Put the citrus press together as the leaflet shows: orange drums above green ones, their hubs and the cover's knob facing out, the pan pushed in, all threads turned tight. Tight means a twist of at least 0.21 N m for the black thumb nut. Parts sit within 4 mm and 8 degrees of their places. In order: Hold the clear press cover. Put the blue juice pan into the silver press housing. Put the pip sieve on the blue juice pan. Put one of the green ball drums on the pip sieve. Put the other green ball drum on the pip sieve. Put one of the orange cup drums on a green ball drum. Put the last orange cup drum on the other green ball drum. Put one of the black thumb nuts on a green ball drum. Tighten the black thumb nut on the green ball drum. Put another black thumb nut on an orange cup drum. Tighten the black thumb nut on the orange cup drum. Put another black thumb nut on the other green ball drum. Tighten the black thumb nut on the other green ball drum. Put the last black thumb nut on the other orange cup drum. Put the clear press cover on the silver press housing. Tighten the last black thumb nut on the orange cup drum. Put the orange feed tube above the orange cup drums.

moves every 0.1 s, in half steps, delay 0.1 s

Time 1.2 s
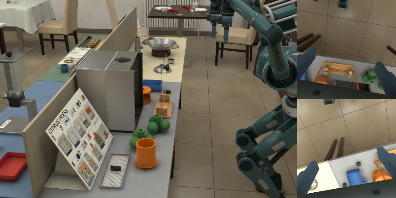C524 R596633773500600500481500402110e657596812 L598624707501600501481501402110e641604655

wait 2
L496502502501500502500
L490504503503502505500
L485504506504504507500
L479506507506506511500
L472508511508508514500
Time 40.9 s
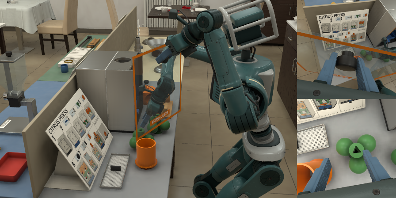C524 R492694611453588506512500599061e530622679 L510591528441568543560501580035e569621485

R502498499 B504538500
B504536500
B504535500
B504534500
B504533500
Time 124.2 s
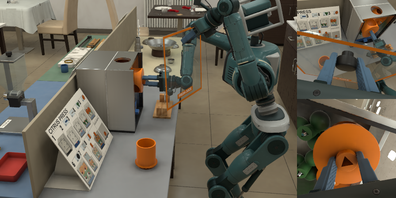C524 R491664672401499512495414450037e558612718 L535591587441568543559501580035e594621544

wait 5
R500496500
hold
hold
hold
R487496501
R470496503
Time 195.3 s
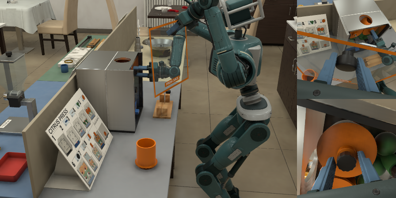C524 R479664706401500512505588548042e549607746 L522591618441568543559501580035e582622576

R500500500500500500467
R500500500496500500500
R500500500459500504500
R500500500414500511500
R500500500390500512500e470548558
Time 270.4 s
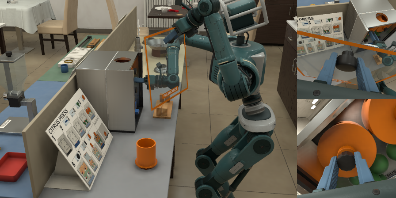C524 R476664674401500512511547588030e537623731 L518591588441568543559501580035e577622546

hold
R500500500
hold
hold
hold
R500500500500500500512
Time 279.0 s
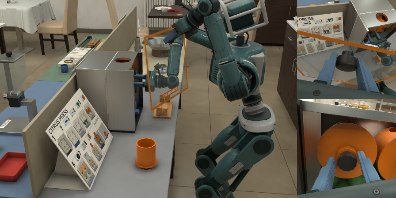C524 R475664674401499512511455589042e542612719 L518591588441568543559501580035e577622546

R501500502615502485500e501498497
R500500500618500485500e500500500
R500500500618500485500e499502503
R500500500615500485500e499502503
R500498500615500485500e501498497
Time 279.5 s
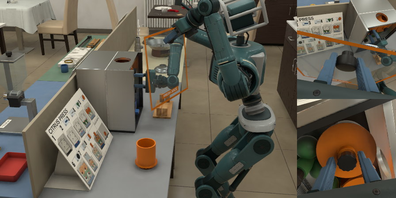C524 R475665674401499512501400501042e542611718 L518591588441568543559501580035e577622546

R500500500618500485500e501498497
R502500499616500486500e500502500
R501500502616502486500e497504504
R501498502615502485500e500498500
R500500500615500485500e502496499
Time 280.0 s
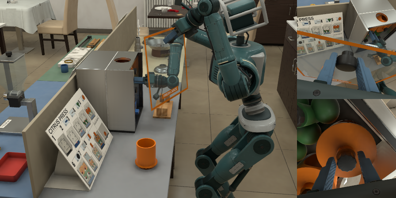C524 R475665674401499513489454412042e542611718 L518591588441568543559501580035e577622546

R500500500618500485500e500500500
R500500500618500485500e499502503
R501500502618500485500e499502503
R500500500615500485500e501498497
R500498500616502486500e501498497
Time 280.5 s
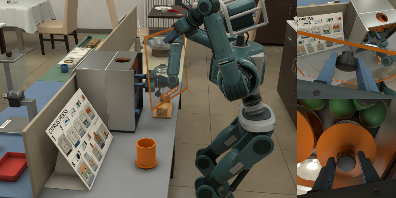C524 R475665674401499512490558419042e542611718 L518591588441568543559501580035e577622546

R500498500618502485500e500500500
R501500502615500485500e499502503
R501500502618500485500e502498499
R502500499618500485500
R501500497596500488500e517480468
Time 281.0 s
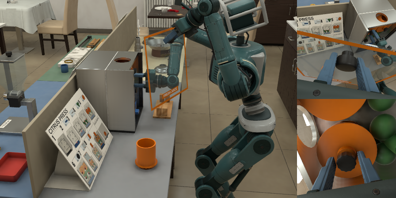C524 R475665674401499512501599516042e543610718 L518591588441568543559501580035e577622546

R502498499553500493500
hold
hold
R500500500
R500500500500500500460
R500500500500500500460
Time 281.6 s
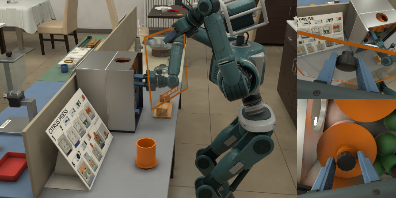C524 R475665674401499512505588548042e545607714 L518591588441568543559501580035e577622546

R500500500500500500462
hold
R500500500480500502500
R500500500436500508500
R500500500399500512500e470544553
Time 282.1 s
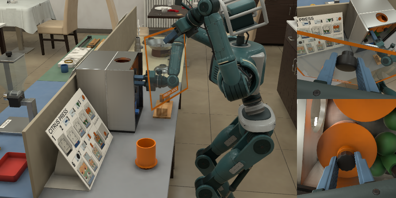C524 R475664674401499512505590543030e545608714 L518591588441568543559501580035e577622546

R500500500387500514500
R499500503385500515500
R499500503383500516500e483538535
R499500503383500516500e493516513
R498500501385500515500e499502503
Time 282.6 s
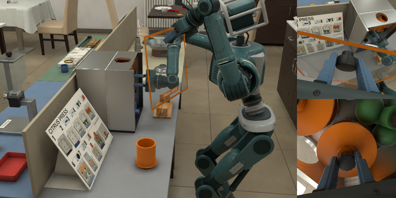C524 R475664674401500512493584446030e538619727 L518591588441568543559501580035e577622546

R498500501382500515500e501500497
R498500501385500515500e501498497
R498500501383500516500e500500500
R498500501383500516500e497506504
R498500501383500516500e497506504
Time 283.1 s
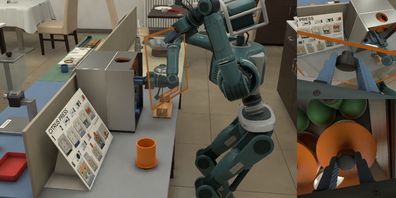C524 R475664674401500513488489401030e538620727 L518591588441568543559501580035e577622546

R498500501383500516500e500502500
R498500501383500516500e502496499
R498500501383500516500e501498497
R498500501383500516500e501498497
R498500501383500516500e500500500
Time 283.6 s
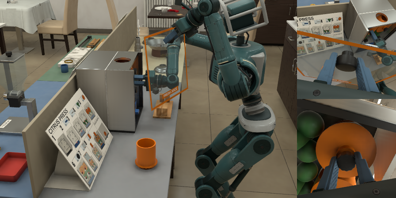C524 R475664674401500513495407464030e538620728 L518591588441568543559501580035e577622546

R498500501383500516500e499502498
R498500501382500517500e500500496
R498500501383500516500e499504498
R498500501385500515500e498506501
R498500501383500516500e498504501
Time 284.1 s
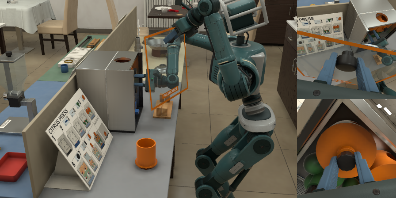C524 R475665674401500512508426567030e538620728 L518591588441568543559501580035e577622546

R498500501383500516500e500502496
R498500501383502516500e498506501
R498500501385502515500e494518510
R499500503402500513500e493524516
R499500503447502507500
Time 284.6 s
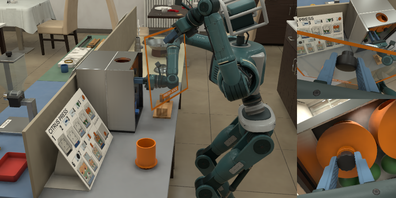C524 R475665674401500512512526596030e537622729 L518591588441568543559501580035e577621546

R499500503483502502500
hold
hold
R499500503500502500511
hold
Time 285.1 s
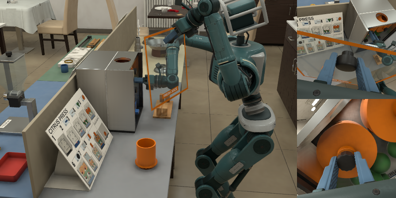C524 R475665674401500512510549587030e536624731 L518591588441568543559501580035e577622546

hold
hold
R501498497520500498500
R501500497564500492500
R502500499600500486500e521444454
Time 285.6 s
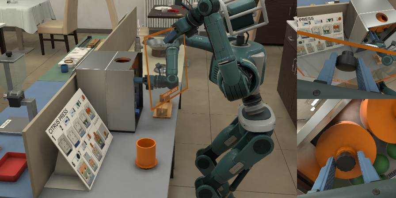C524 R474665674401499513511544589041e537623730 L518591588441568543559501580035e577622546

R502498499613500486500
R502498499615500485500
R501500502617500484500e514474472
R501500502615500485500e505492488
R500502500615500485500e502498495
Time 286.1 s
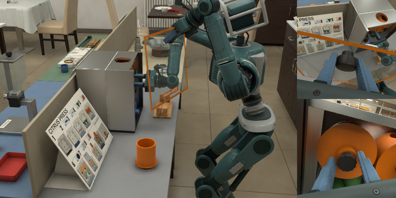C524 R475664674401499512511445583041e542611719 L518591588441568543559501580035e577621546

R500500500616500486500e501500497
R500498500618500485500e499502503
R501500502616502486500e499502503
R501500502616502486500e501498497
R500500500615500485500e502496499
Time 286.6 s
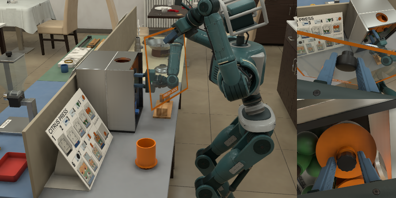C524 R474665674401499513500401489041e542611718 L518591588441568543559501580035e577622546

R500498500615500485500e499500503
R500500500615500485500e498502505
R500500500615500485500e497504506
R500500500618500485500e500500500
R500500500616500486500e503498496
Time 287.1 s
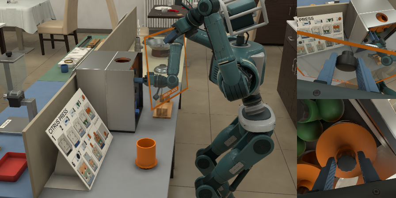C524 R474665674401500512489464407041e542611719 L518591588441568543559501580035e577622546

R502500499618500485500e501500497
R501498502616502486500e498502501
R501500502616502486500e498502501
R500500500617500484500e501498497
R500500500617500484500e502498499
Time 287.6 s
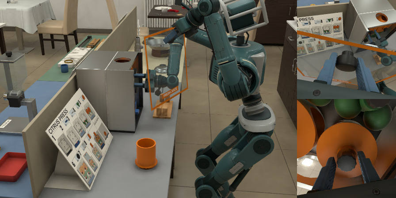C524 R475665674401499513490567426041e542611718 L518591588441568543559501580035e577622546

R500498500618500485500e500502500
R500500500616500486500e503498496
R500500500616500486500e514482472
R502500499596500488500e516480471
R502498499553500493500
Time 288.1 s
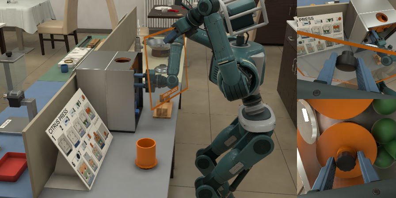C524 R474665674401499512502597526041e544609716 L518591588441568543559501580035e577622546

hold
R501500502502500499500
hold
R500500500
R500500500498500501460
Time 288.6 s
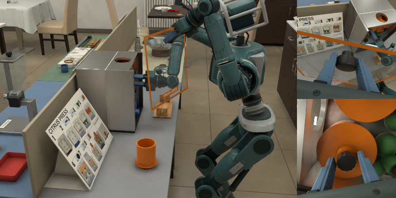C524 R475664674401500512506587548041e545607714 L518591588441568543559501580035e577622546

hold
hold
hold
hold
hold
R500500500483500502500
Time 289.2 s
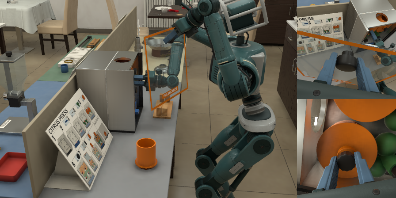C524 R474664674401499512505588548030e545607714 L518591588441568543559501580035e577622546

R500500500438500507500
R500500500399500512500e470542553
R500500500387500514500
R501500502382500515500
R499500503382500515500e484538536
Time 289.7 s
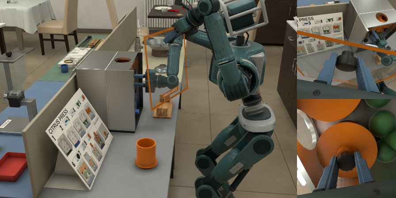C524 R474664674401499512498599487030e540615723 L518591588441568543559501580035e577622546

R499500503384500514500e494516515
R499500503382500515500e500502500
R501500502385500515500e501498497
R500500500385500515500e500498500
R500500500383500516500e497506504
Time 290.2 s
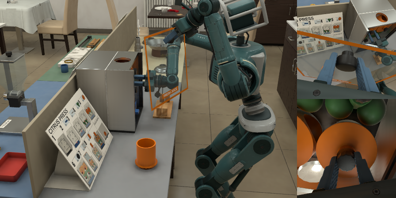C524 R474664674401500513488533406030e538620727 L518591588441568543559501580035e577622546

R498500501383500516500e498506505
R498500501385500515500e499502503
R498500501383498516500e500498500
R500500500383498516500e501498497
R500500500383500516500e501498497
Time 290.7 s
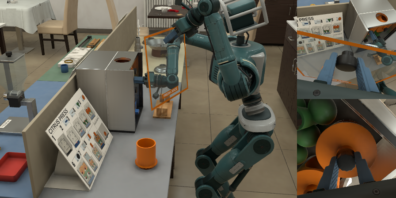C524 R474664674401500513491431428030e538620728 L518591588441568543559501580035e577621546

R500500500385500515500e501498497
R500500500383500516500e501498497
R500500500383500516500e499504498
R500500500386500517500e497506504
R498500501384500518500e498506501
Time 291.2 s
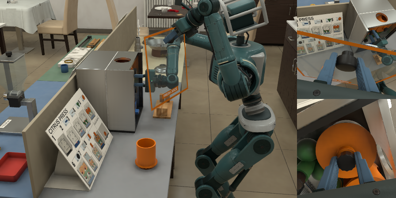C524 R474665674401500512503404529030e538620728 L518591588441568543559501580035e577622546

R498500501383500516500e499504498
R498500501394500515500e501500497
R500500500545500494500e500500500
hold
hold
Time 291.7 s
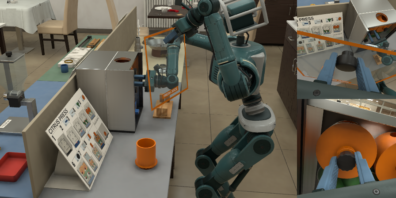C524 R474665674401500512510445583031e538620728 L518591588441568543559501580035e577622546

hold
hold
R500500500496500500500
R500500500488500502500e501498497
R500500500488500502500
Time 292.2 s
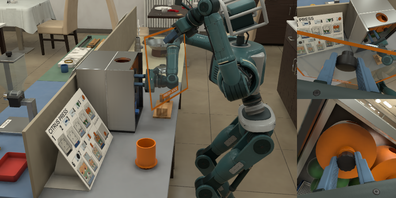C524 R474665674401500512509429570030e537621729 L518591588441568543559501580035e577622546

R500500500
hold
hold
R500500500496500500521
hold
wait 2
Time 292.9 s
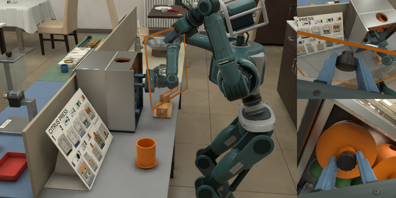C524 R474665674401500512509432573040e538620728 L518591588441568543559501580035e577622546

hold
hold
R513500499502500499500
R537500496504500500500e505486488
R555498497504500500500e512468475
